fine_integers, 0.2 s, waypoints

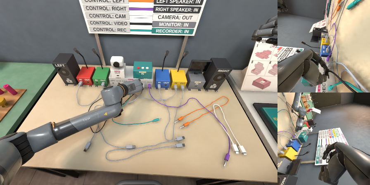R 527 -408 393, 72 -5 -69, 31 91 26, 8, tips 17 29 107, 25 64 108, 6 44 75, -13 41 66. L 620 11 58, 74 -3 -68, -20 95 -26, 4, tips 9 -32 123, 25 -59 125, 6 -45 63, -14 -43 56. Base. Head 0 50. Camera 127 -1 600, 64 0 -77, 0 -100 0
52708,-40838,39324,5034,22816,1538,796,1700,2934,10745,2550,6372,10840,560,4388,7488,-1315,4066,6650,62031,1137,5807,-3657,22946,-2028,355,930,-3209,12259,2458,-5907,12475,560,-4521,6340,-1353,-4256,5645,0,0,0,-8,8743

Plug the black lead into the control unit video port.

52693,-40780,39340,5028,22812,1543,855,1706,2933,10746,2538,6406,10894,560,4403,7444,-1332,4067,6578,63158,1178,4810,-3652,22919,-2058,0,1821,-5669,11383,2261,-3589,11394,560,-4528,6341,-1332,-4187,5696,1,0,-1,-7,8740
